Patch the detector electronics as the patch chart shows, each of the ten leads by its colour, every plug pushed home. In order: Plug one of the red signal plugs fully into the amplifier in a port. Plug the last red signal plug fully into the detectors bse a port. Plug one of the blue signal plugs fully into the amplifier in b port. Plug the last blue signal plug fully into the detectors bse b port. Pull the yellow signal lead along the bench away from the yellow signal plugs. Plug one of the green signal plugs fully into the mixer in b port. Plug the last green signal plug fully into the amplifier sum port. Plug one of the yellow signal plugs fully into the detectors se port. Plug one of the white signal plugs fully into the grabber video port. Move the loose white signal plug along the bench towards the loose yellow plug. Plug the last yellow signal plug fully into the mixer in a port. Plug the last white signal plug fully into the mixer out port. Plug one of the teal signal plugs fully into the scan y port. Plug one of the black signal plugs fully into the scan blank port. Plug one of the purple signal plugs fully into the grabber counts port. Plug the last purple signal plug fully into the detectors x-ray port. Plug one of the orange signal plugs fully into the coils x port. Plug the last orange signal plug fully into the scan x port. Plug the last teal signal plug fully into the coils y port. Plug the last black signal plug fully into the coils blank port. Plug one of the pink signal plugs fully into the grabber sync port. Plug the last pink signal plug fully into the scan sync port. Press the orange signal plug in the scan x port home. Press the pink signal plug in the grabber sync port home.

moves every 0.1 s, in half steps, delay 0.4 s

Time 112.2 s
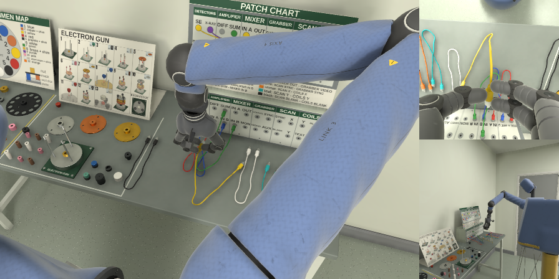C549 R486696411505598517404500529005t500485659i515511661m485514661e573570357

R475528597
R490532600e470536538
R504536599e473534532
R514536596e480536528
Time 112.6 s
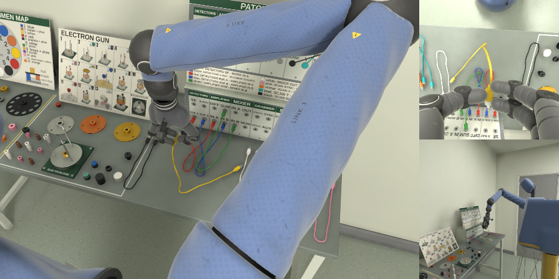C549 R469690415506598517404501529005t500485659i515511661m485514661e558565367

R524540595503498499500e490542524
R532542593e491542522
R537546592e491546522
R532542588e495558523
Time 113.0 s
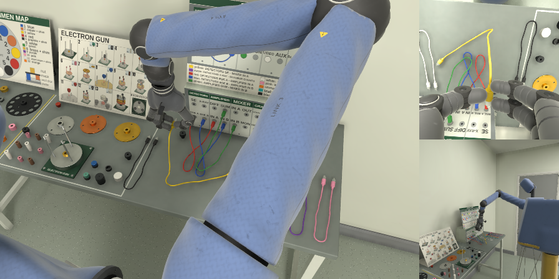C549 R467697436505599515404501528005t500485659i515511661m485514661e551571375

R526542575e495560523
R519538557
R512530538503500499500
R505524522
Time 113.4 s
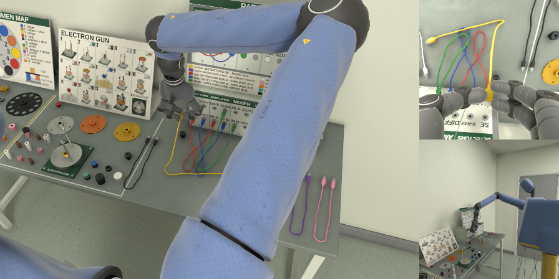C549 R473706456505599515404501527005t500485659i515511661m485514661e547579380

R501512510
hold
hold
hold
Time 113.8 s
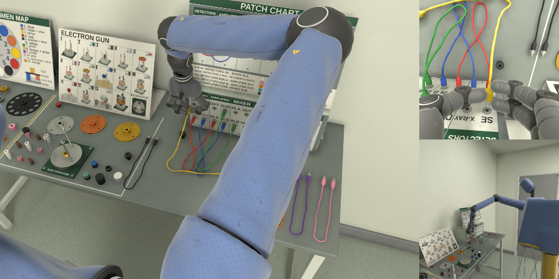C549 R477715469505599516404500527005t500485659i515511661m485514661e545589385

R500496507497502501500
R502494513496504502500
R502496515496504502500
R504496512
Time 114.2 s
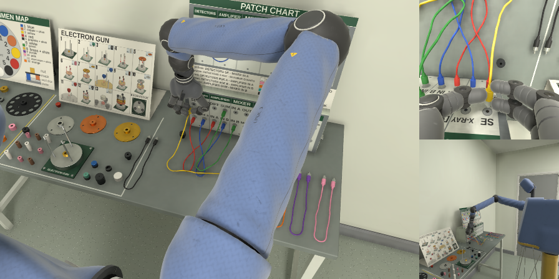C549 R478716470505599516404500527005t500485659i515511661m485514661e545590385

R503496511
R503494511
R503494511
R502496513
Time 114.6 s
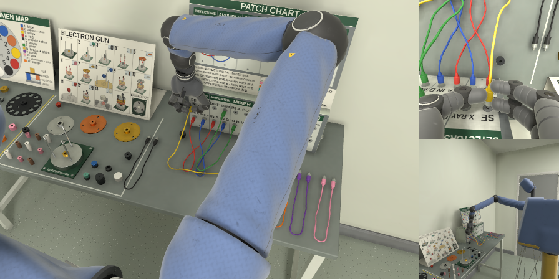C549 R478716472504599514404500529005t500485659i515511661m485514661e544590386

R503496511
R503496511
hold
hold
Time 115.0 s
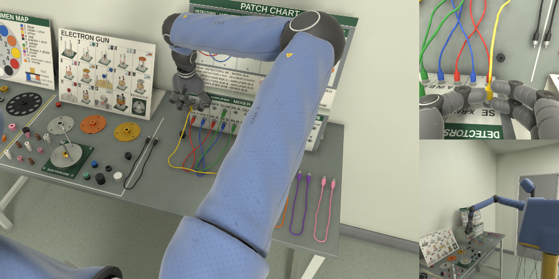C549 R479715475504599514404500529005t500485659i515511661m485514661e543591387

R503496507t500505497i500496498m500496498
R502496504t500502499i500499499m500499499
R499498497504500500500t500499500i500501500m500501500
R497498489506500501500t500497500i500502500m500502500
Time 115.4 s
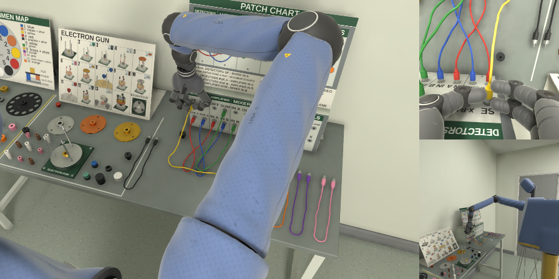C549 R479715475504599513404500529005t500485660i515511661m485513660e543591387

R490498478505500503500t500496500i500504500m500504500e521502489
R483500471505500503500t500496500i500506500m500504500e514500492
R479500477
R482500491t500499499
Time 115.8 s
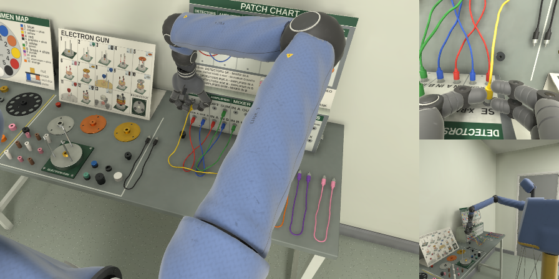C549 R479716474503599516404499529007t500484660i515512661m485514660e545591386

R490500505t500500499
R499502513
R503500514
R505498515
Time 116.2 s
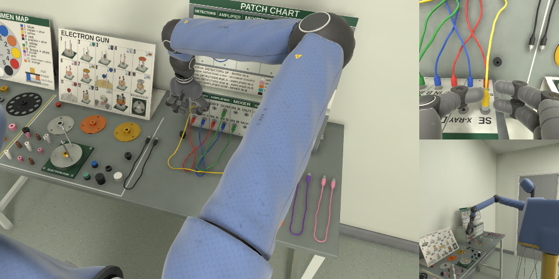C549 R476716471502598518404497529015t500480659i515518661m485518660e546590385

R506496518
R506496518t500500501
R502498513
Rt500499502
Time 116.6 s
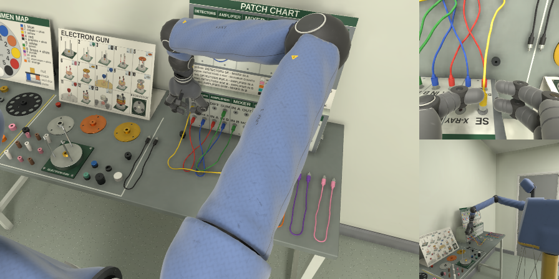C549 R476717472502598518404497529015t500481658i515518661m485518661e546591385

Rt500499503
R501500510500498500500
Rt500498503
Rt500498504
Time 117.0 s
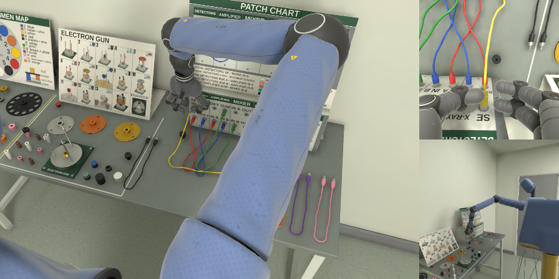C549 R476716473502598518404497529014t500482657i515518661m485518661e545591385

hold
Rt500497504
hold
Rt500497504
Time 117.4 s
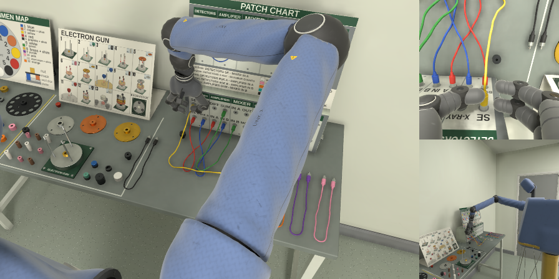C549 R476716473502598518404497529014t500482657i515518661m485518661e545591386

hold
Rt500497504
hold
Rt500496504
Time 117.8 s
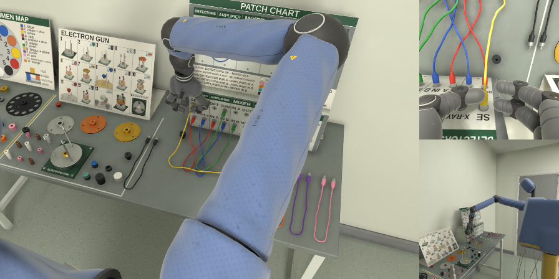C549 R476716473502598518404497529014t500482658i515518661m485518661e545591386

hold
Rt500496505
hold
hold
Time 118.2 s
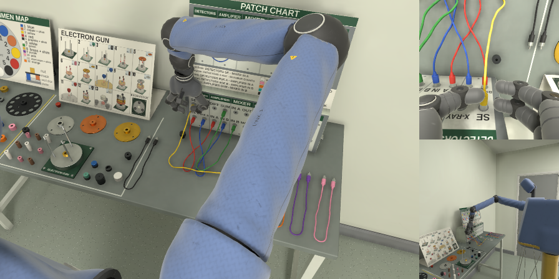C549 R476716473502598518404497529014t500482658i515518661m485518661e545591386

hold
Rt500496504
hold
hold
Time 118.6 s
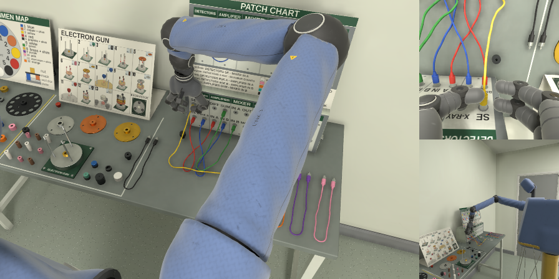C549 R476716473502598518404497529014t500481659i515518661m485518661e545591386

R503500495
R503494480t500495504
R501476475t500496503
R505452477t500502498
R532458475t500504497e532476475
